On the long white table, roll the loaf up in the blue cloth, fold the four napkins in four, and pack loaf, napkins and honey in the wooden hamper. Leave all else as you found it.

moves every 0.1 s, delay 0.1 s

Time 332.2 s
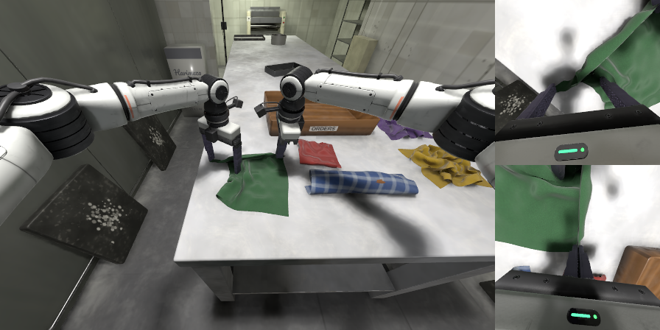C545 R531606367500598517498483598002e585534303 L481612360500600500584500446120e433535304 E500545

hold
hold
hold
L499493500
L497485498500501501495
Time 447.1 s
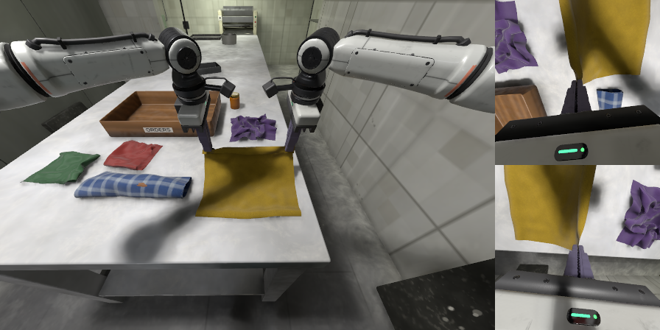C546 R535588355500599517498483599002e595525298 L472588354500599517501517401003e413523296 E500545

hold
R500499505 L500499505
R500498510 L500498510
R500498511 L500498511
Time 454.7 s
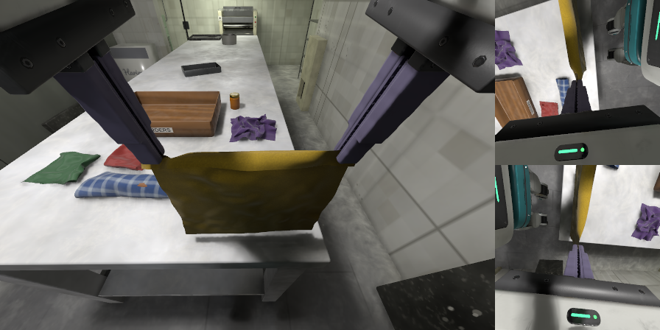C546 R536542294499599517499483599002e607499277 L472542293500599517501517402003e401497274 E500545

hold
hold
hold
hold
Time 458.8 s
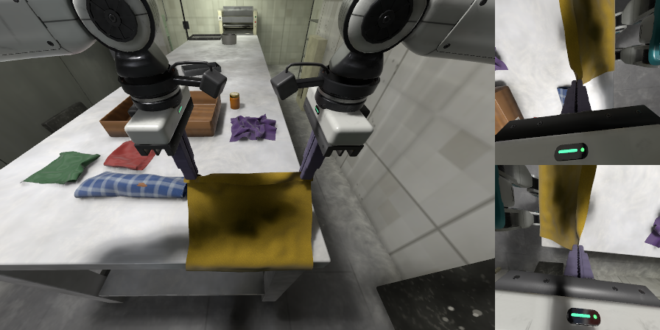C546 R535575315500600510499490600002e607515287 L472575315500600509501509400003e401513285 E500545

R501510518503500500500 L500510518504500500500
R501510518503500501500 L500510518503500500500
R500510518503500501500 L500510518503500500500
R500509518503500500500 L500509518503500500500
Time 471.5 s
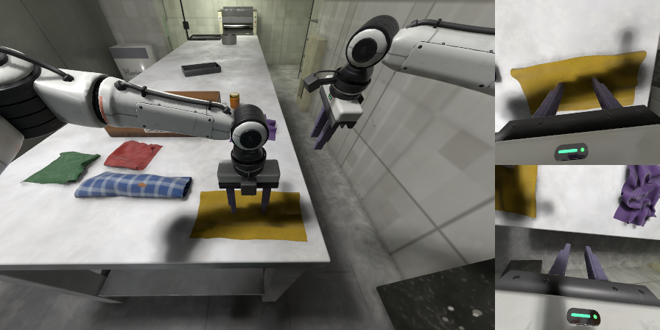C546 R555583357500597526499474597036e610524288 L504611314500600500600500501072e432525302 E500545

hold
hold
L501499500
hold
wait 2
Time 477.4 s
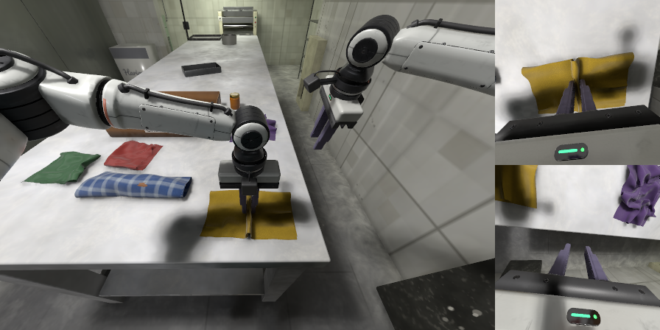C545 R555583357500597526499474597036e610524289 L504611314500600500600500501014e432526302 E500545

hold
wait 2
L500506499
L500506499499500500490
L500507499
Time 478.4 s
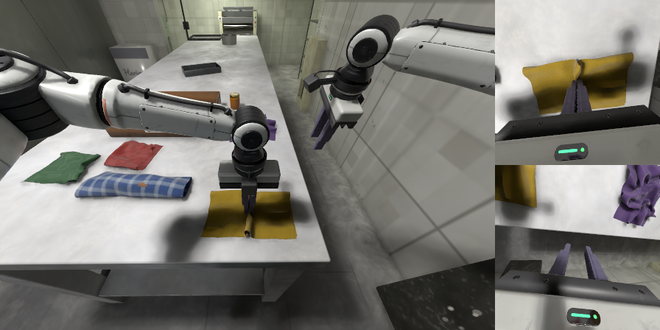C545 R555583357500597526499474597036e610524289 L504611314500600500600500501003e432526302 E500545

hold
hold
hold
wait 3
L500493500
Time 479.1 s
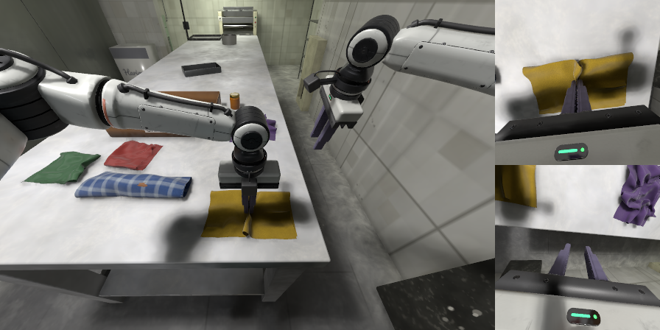C545 R555583357500597526499474597036e610524289 L504611314500600501600500501003e432525302 E500545

L500485499499500500500
L500479499
L499477499
L500476500
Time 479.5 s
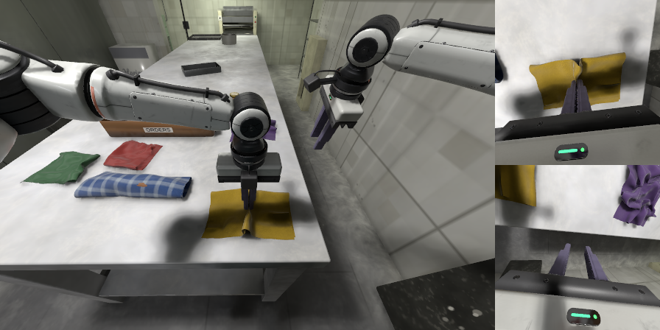C546 R555583357500597526499474597036e610524288 L504604314500600500600500501003e431523301 E500545

L500476501
L500476501499500500500
L500476501e500487496
L500476501
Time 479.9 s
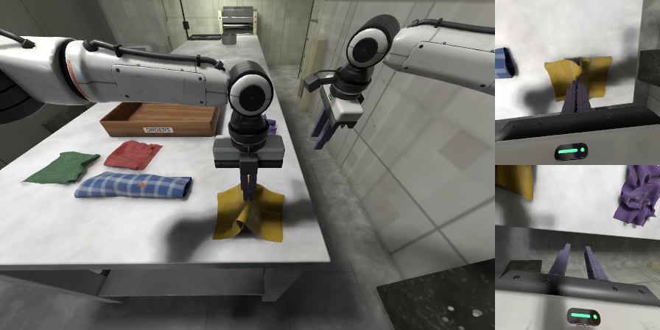C546 R555583357500597526499474597036e610524288 L504594314500600499600500501003e430519300 E500545

L501476502
L500479507501500499500
L500481513502500498500
L499482516502500498500
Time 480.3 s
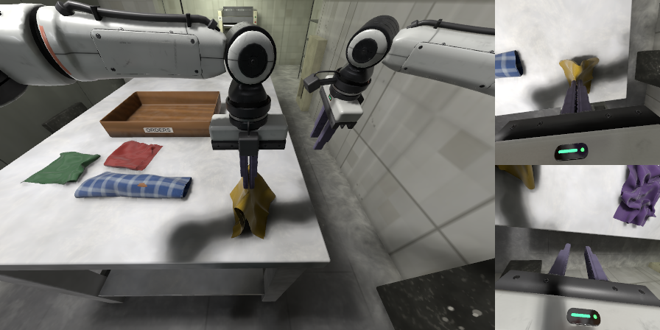C546 R555583357500597526499474597036e610524288 L504584316501600500600499501003e430514298 E500545

L500482517502500497500
L500485518502500497500
L499488520502500497500
L498493522502500497500
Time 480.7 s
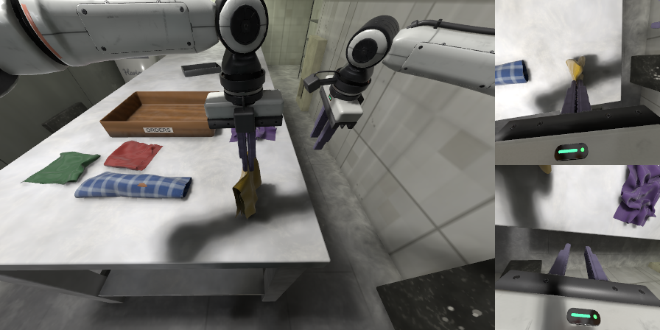C546 R555583357500597526499474597036e610524288 L504576324505600503600495501003e429513297 E500545

L497497524502500497500e496501499
L497499525502500497500
L497499525502500497500
L497499524503500496500
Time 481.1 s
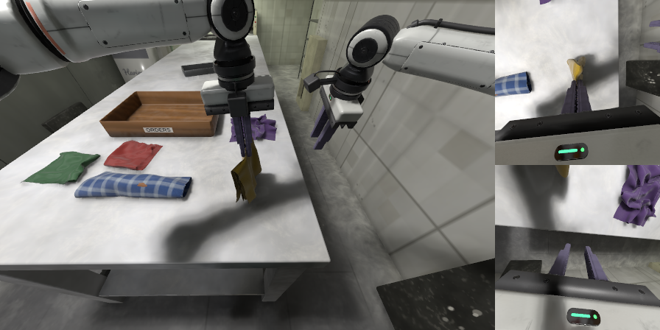C546 R555583357500597526499474597036e610524288 L502575334510599505600490501003e428513297 E500545

L497499524503500496500
L497498525502500497500
L497499525502500497500
L497500524502500497500
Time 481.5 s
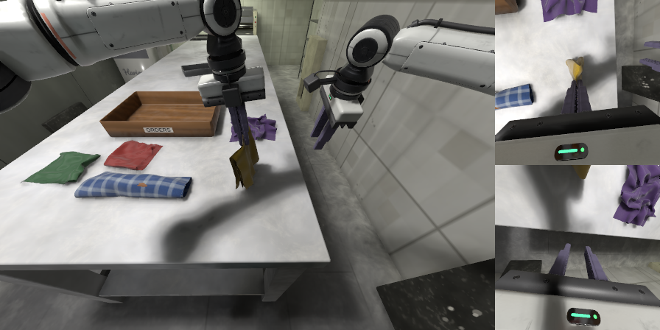C546 R555583357500597526499474597036e610524288 L501574345515599508599485500003e428516298 E500545

L495500524502500496500
L494500524502500496500e499504501
L494501524502500496500e500503501
L494501523502500496500
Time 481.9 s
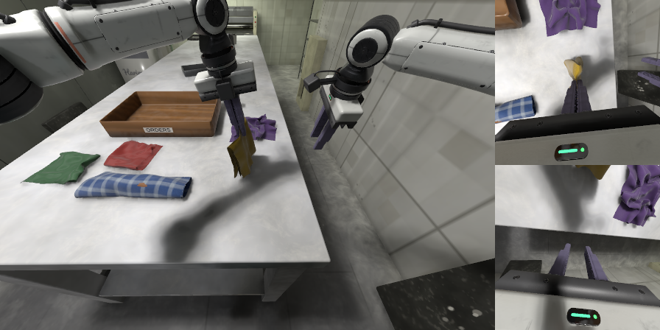C546 R555583357500597526499474597036e610524288 L498574356521597511598479500003e429519299 E500545

L494501523502500496500
L493500524502500496500
L494501522502500497500
L497501513
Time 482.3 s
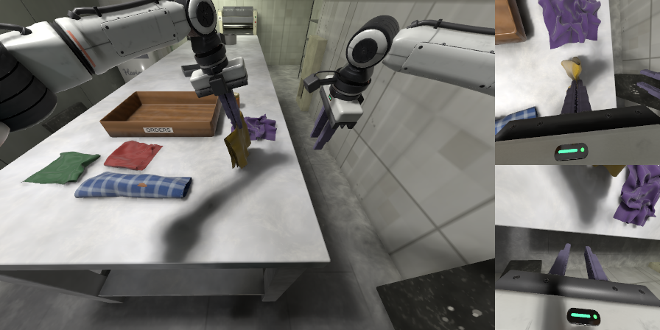C546 R555583357500597526499474597036e610524288 L495575366526596513596474499003e430522300 E500545

L499500504
hold
L500500500500500499500
hold
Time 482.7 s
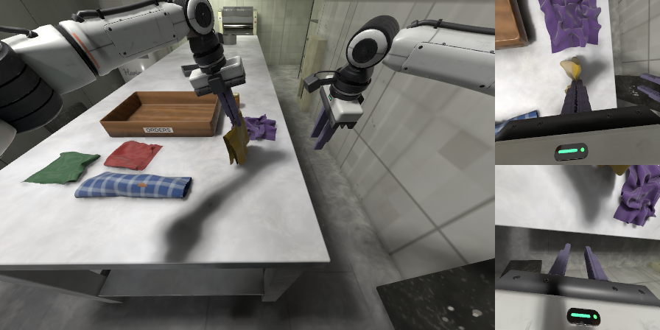C546 R555583357500597526499474597036e610524288 L495575368527595514596473499003e431523301 E500545

hold
hold
hold
hold
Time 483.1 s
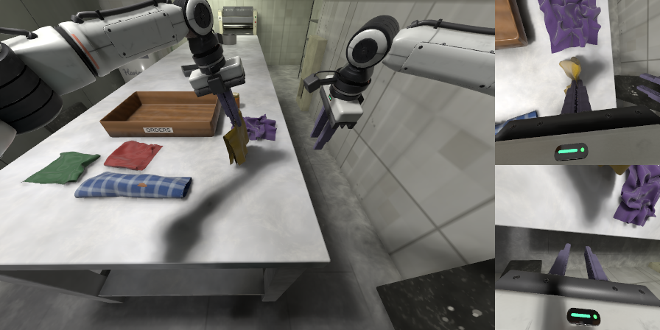C546 R555583357500597526499474597036e610524288 L495575368528595514596472499003e430523301 E500545

hold
hold
hold
hold
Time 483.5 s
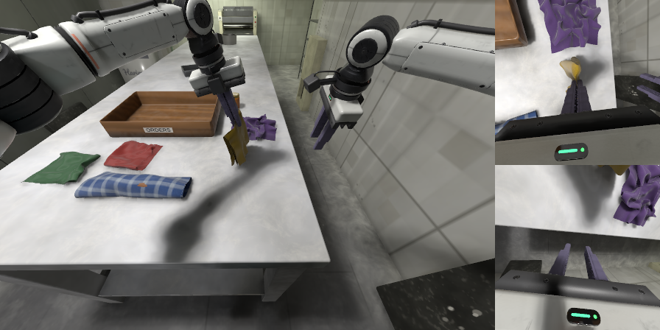C546 R555583357500597526499474597036e610524288 L495575368528595514596472499003e430523301 E500545

hold
hold
hold
hold
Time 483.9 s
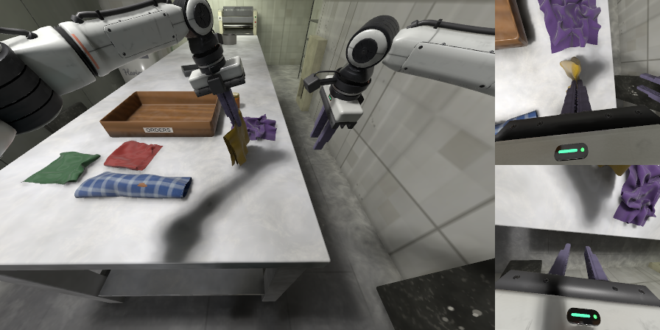C546 R555583357500597526499474597036e610524288 L495575368528595514596472499003e430523301 E500545

hold
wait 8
L493503500500500499500
L486507501500500497500
L483509502500499496500
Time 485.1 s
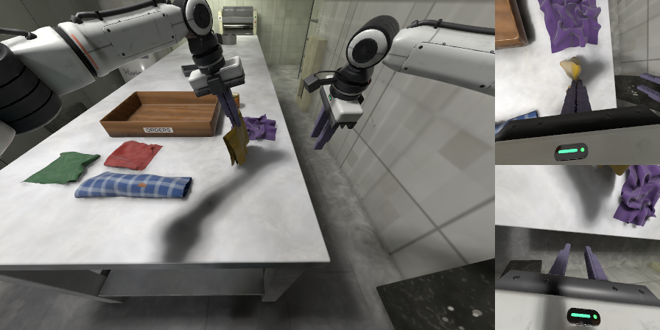C546 R555583357500597526499474597036e610524288 L494575368528595514596472499003e429523301 E500545

L483509502500499496500
L484510501500500497500
L484510501500500497500
L484510501500500496500e483506496
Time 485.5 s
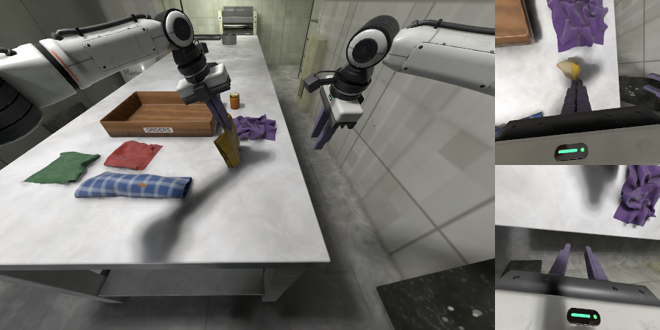C546 R555583357500597526499474597036e610524288 L486579369533593514594467499003e420527299 E500545

L484511501500501496500
L485511501500500497500
L485511501499500497500
L485511501500500497500
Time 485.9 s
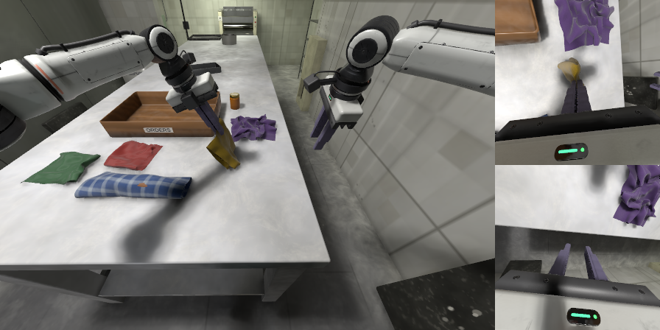C546 R555583357500597526499474597036e610524288 L479584369538592514593462499003e413531297 E500545

L484511501500500497500
L484511500500500497500
L484510500500500497500
L484510500500501497500
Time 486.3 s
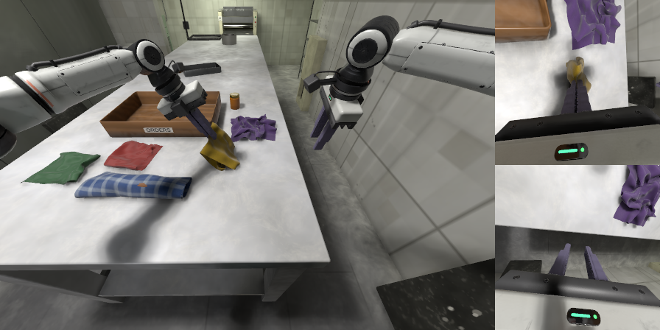C546 R555583357500597526499474597036e610524288 L473589370542590514591458499003e407535295 E500545

L484510500500501497500
L485510501500500497500
L484510501500500498500
L484510500500500498500
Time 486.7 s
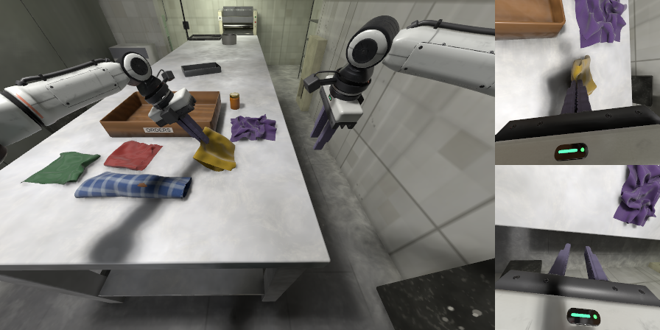C546 R555583357500597526499474597036e610524288 L466594370546588514589454498003e403539293 E500545

L483511500500500497500e491505493
L484510500500500497500
L483509500500500497500
L483508500500500497500
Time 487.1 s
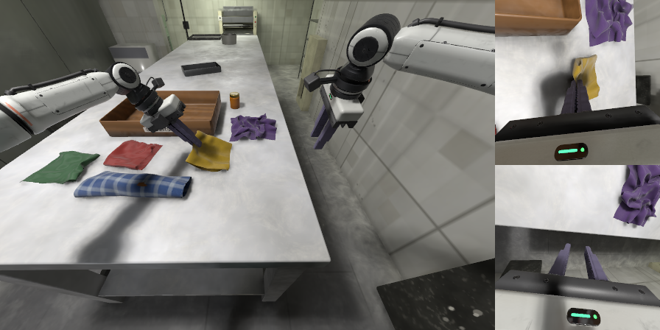C546 R555582357500597526499474597036e610524288 L458597370549586514587450498003e399541290 E500545

L483508500500500497500
L483508500500500497500
L482508500500500497500
L482507500500500497500
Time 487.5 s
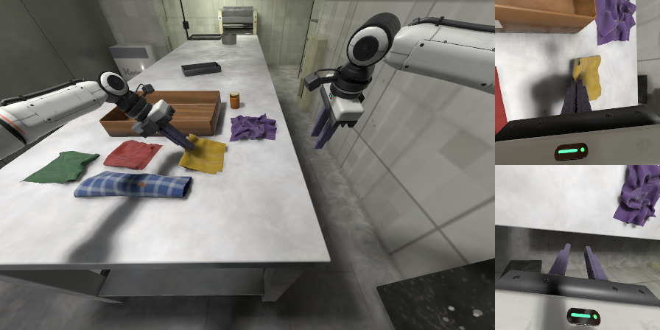C546 R555582357500597526499474597036e610524288 L451601369553584514584447498003e396544288 E500545

L483507500500500497500
L482507500500500497500
L482506500
L482506500500500498500
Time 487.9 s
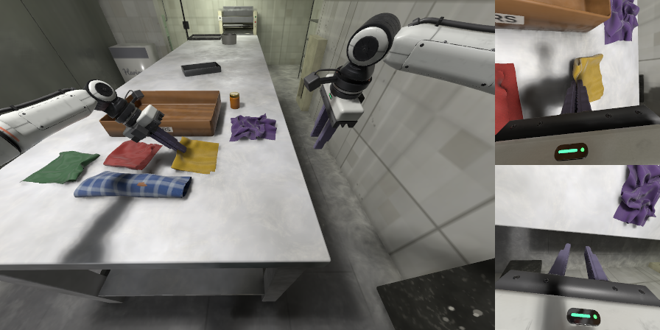C546 R555582357500597526499474597036e610524288 L443604369557581514582443498003e394547286 E500545

L482505500500501498500
L482505500500500498500
L482504500500500498500e500499500
L481504500500500498500
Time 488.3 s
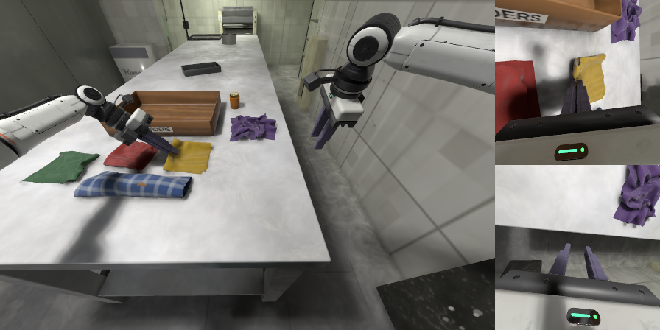C546 R555582357500597526499474597036e610524288 L435606369560579514580440497003e393549285 E500545

L482504500
L490504499
L497501500
L500500500500500500500
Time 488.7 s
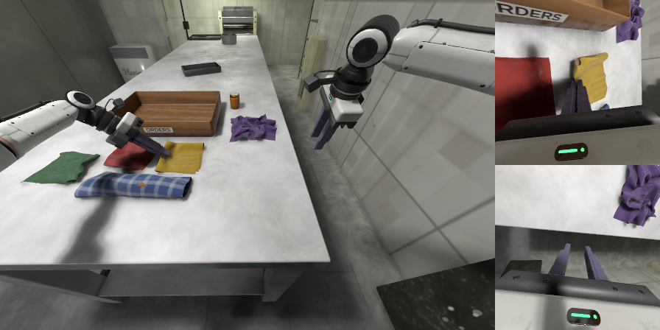C546 R555583357500597526499474597036e610524288 L428609369561578514579439497003e393550285 E500545

hold
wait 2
L501499500500500499510
L503497500500500499517
L504496500
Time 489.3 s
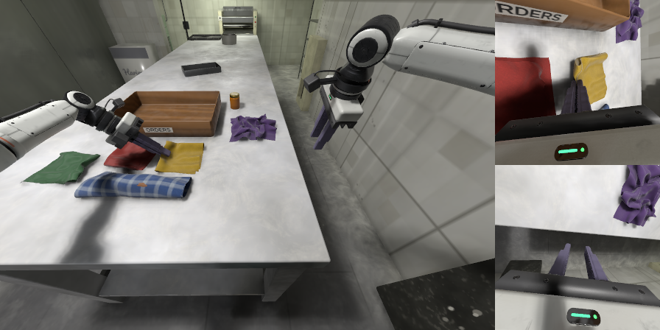C546 R555583357500597526499474597036e610524288 L428608369562578514578438497003e393550285 E500545

L504496500
L501496500
L498496500
hold
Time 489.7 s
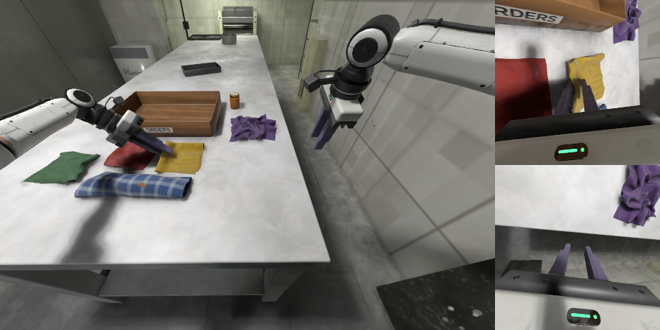C546 R555583357500597526499474597036e610524288 L429607369562577514578438497020e393550285 E500545

hold
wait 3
L501500499
hold
hold
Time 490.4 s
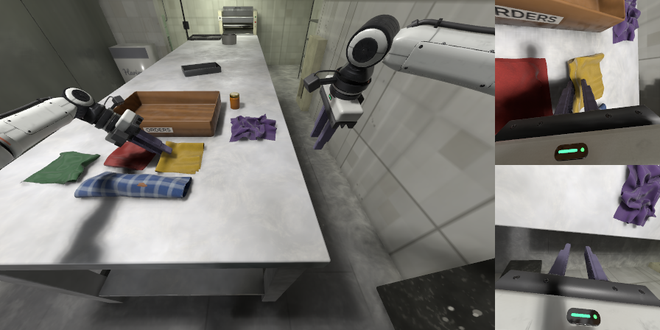C546 R555583357500597526499474597036e610524288 L429606369562577513578438497020e393549285 E500545

hold
L494494499501500501500
L489487498
L487483497
L488484497500501501500
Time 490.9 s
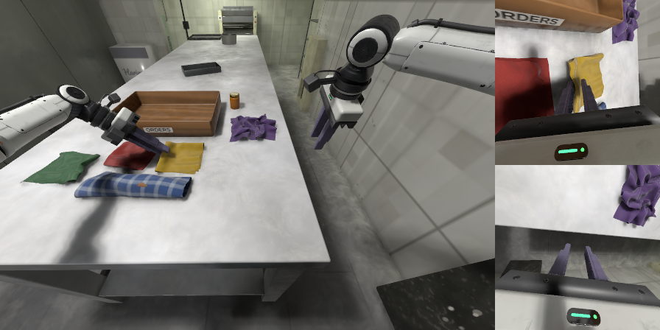C546 R555583357500597526499474597036e610524288 L427603368561578514579439497020e391548284 E500545

L491484499502502504500
L495483500503503506503
L497482499504504508500
L498481500505504509504
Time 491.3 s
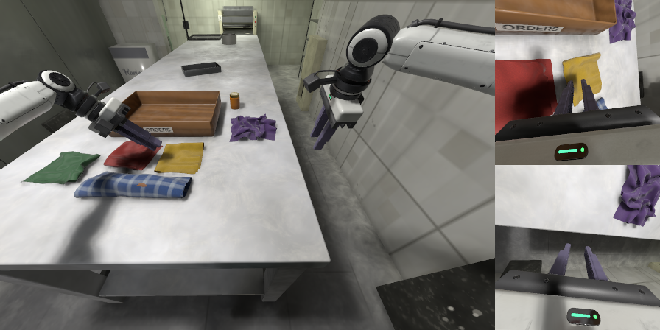C546 R555583357500597526499474597036e610524288 L423596368557581515582443493020e390544283 E500545

L499481500505504509500
L499482500504504508500
L499489500502503505500
hold
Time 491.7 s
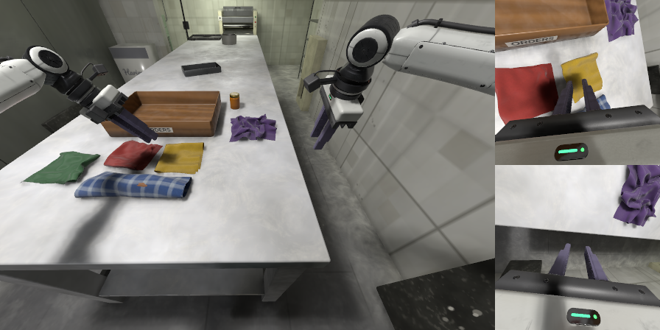C546 R555583357500597526499474597036e610524288 L422588368547586518588455484024e388539281 E500545

hold
hold
hold
hold
R497500505 L509499502503505503500
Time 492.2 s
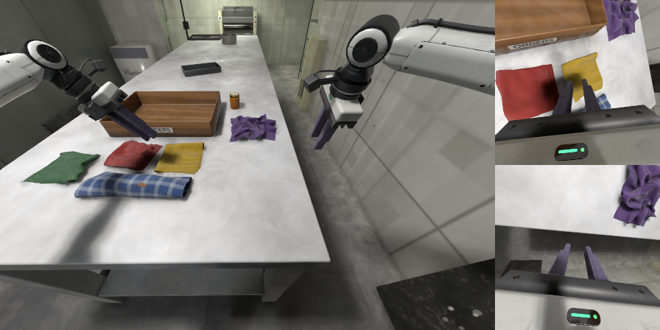C546 R555583357500597526499474597036e610524288 L422587368546587517588457483024e389538282 E500545

R493501510501501500500 L517498504507510507503e502493501
R492502512502502500500 L521497505508512509500
R493502511502502500500 L520497504507512509500
R492502511502501500500 L520498504507512508500
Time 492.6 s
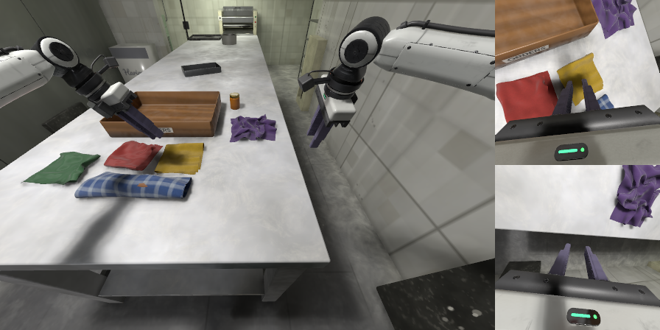C546 R553583360500596527500473596036e607524290 L428587369541589519589466469024e390537282 E500545

R492502512502501500500 L520498504508512508500
R492501512502501500500 L521498504507512508500
R492501511502501500500 L521497504507512509500
R493501511502501500500 L521497505508512509500
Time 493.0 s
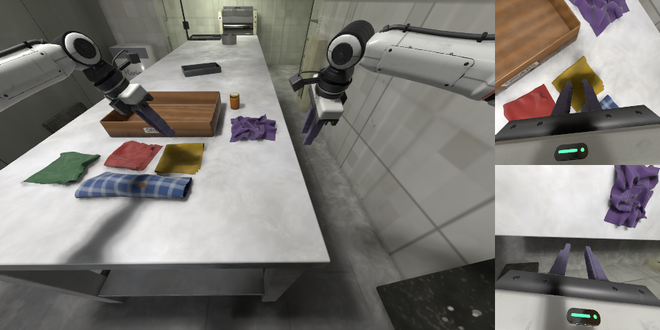C546 R549584365501596530502470596036e603525293 L437586371533592522585482450027e393535285 E500545

R493501511502501500500 L520497505508512508503
R492501512502502500500 L520497505507512508500
R492502512502502500500 L521497505507512508504e510492506
R492502513502501500500 L521499507507512508500
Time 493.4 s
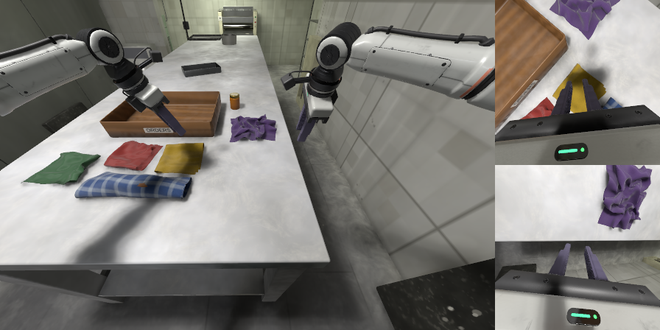C546 R546585370502595532504468595036e598525296 L446584373525593527575499434027e397533288 E500545

R492502515503501500500 L521500509506513509500
R491503517503501500500 L521503512505513509500
R491505519502502500500 L522505515505512509500
R490505520502502500500 L522507516505512510500
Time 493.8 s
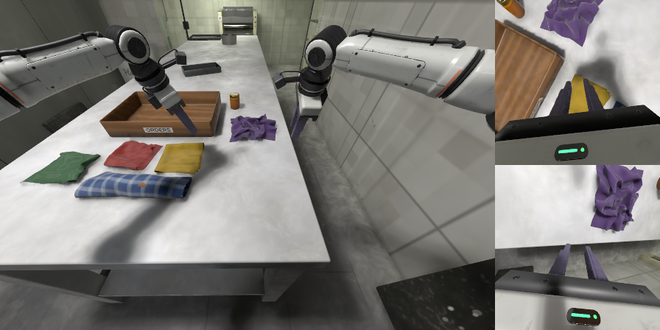C546 R542585377502594535506465593036e593526299 L455584377518593532560515421031e404531293 E500545

R490505520503502500500e480500507 L522506516504512510503
R491504520503502499500e479500506 L522506516504513510500
R491504521503502499500 L523506516505513509500
R490505520503502500500 L523506516505512509500
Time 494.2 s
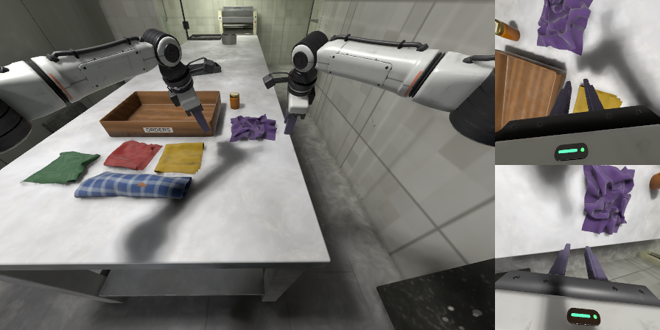C546 R538588385504593538509462592036e583527302 L465587384510593534540528413031e417531299 E500545

R490505520503502500500 L522505516505512510500
R491504520503501500500 L523505517505513510500
R491504521503501500500 L523506517505513509500
R491507521503502500500 L522508516505511509500
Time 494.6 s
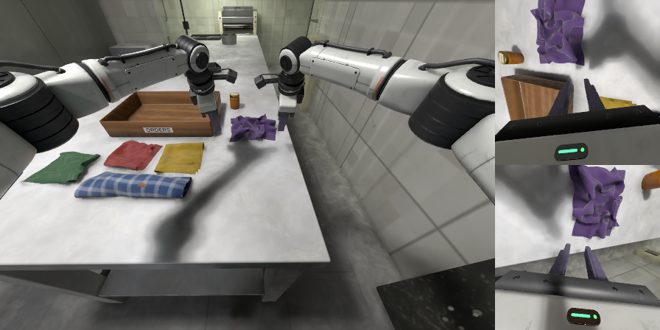C546 R533590394505591541511459591036e572530305 L475589392504592539518538409034e431532303 E500545

R491511519503502499500 L521511516504509507500
R492520517503502499500 L520519515503505504500
R493525515 L517526513503502501500
R496518510501501500500 L510518508
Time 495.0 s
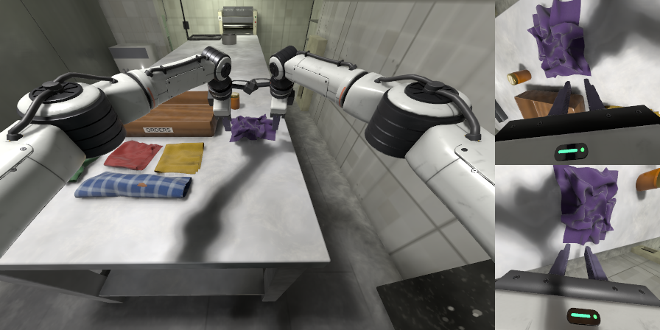C546 R530595402507590544514456589036e558536305 L484595399500590544501544410034e447536304 E500545

L502506503
hold
hold
hold
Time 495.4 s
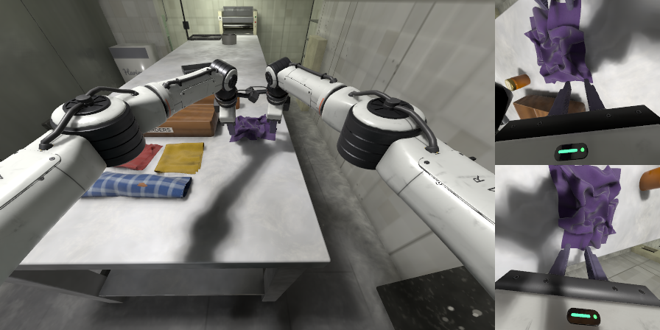C546 R528600405507589544514455588036e550540305 L487600401500589545501545411034e451539304 E500545

hold
R500505500501500500500 L501504501
R500510501 L501510502500499501500
R500513501 L501513502
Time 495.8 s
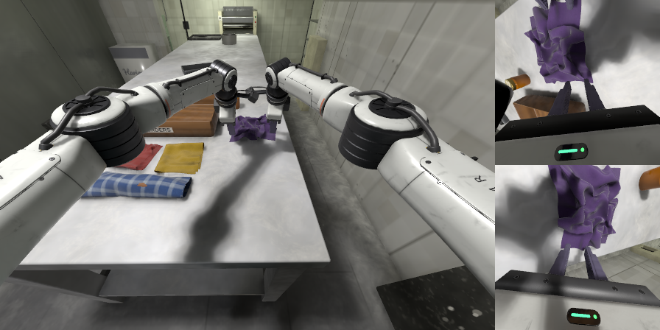C546 R529600405507589545514455588036e552540305 L487600401500589545501545411034e451540304 E500545

R499512501 L500512502
R499511501 L499511502
R499511501 L500510502
R500507501 L501506502
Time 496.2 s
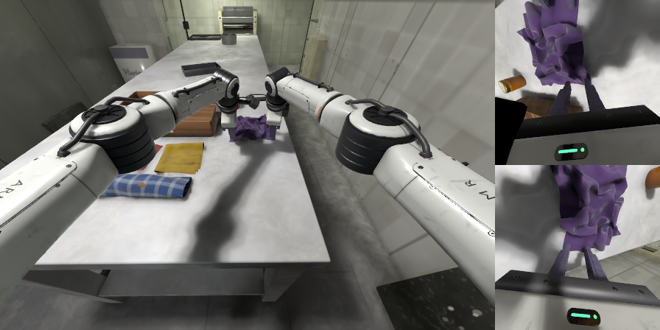C546 R529606405507589545514454588036e550543305 L487606402499589545501545411034e455543304 E500545

hold
hold
R500500500500500499500
hold
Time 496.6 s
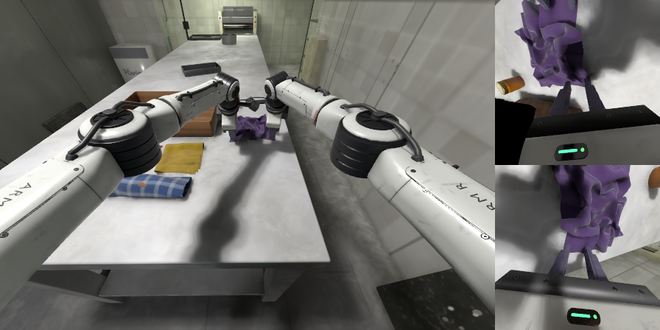C546 R529608406507589545514454588036e548544304 L487607402499589545501545411034e456544303 E500545

hold
L500501500
R500501500
R499502500 L500502500
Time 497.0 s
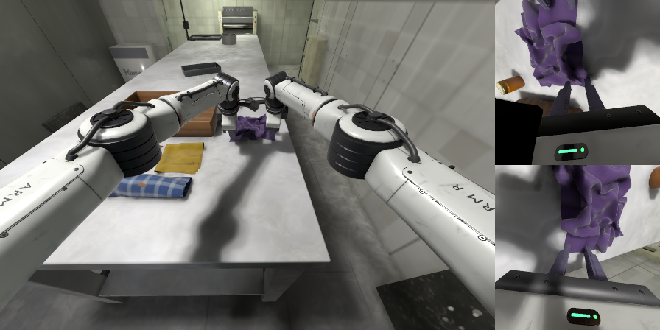C546 R529608406508589545514454588036e547544304 L487608402499589545501545411034e456544303 E500545

R499503500 L500503500
R500504500 L500503499
R500505500 L500503500
hold
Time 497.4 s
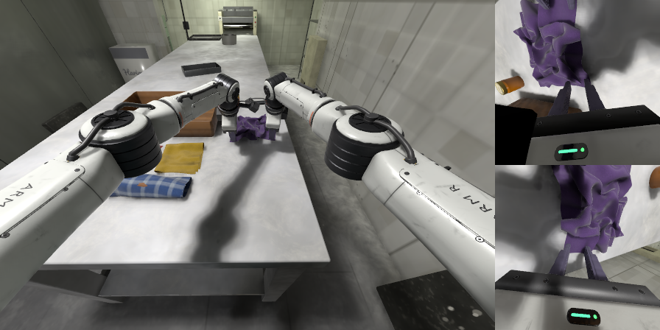C545 R529608406508589545514454588036e546545304 L487608402499589545501545411034e456544304 E500545

hold
R500505499 L500503499
R500505492 L499504492
R501505482499499500500 L498504484499500500500
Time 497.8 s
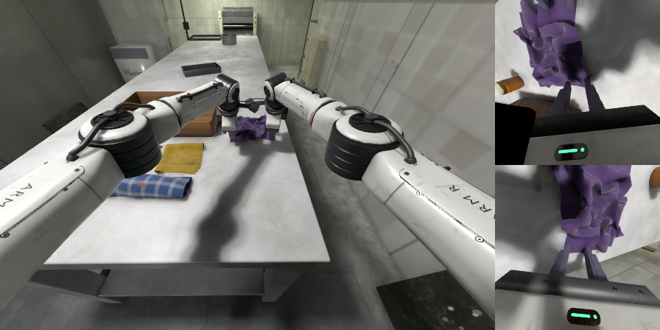C545 R529608406508589545514454588036e547545304 L487608402499589545501545411034e456544304 E500545

R503505477498499501500 L496504479498499500500
R502505477497499501500 L496504478
R502505477497498500500 L496503479498500500500
R501505477 L496504478497500500500
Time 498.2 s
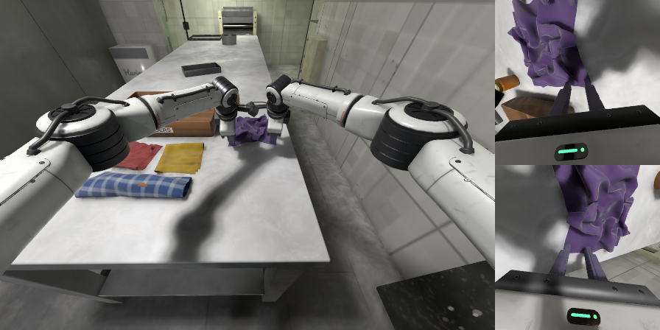C545 R529608398507589545513455588036e567541306 L486608394499589545502545411033e441542305 E500545

R502505477498499500500 L497504479497499500500
R502505477497499500500 L497504479
R502505477497499500500 L496504478498500500500
R502505477497499500500 L496504478497500500500
